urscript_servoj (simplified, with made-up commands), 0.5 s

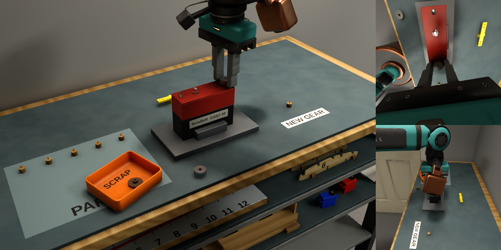R joints -32 8 87 0 85 111, 638 359 129, -1 0 -100, 98 19 -1, 29. Camera 6 756 520, 74 -36 -56, -45 -89 -2
servoj([-0.5558, 0.1395, 1.5257, 0.0047, 1.4788, 1.9303])
rq_move(188)

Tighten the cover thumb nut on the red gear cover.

servoj([-0.5569, 0.1373, 1.5286, 0.0026, 1.4733, 0.6549])
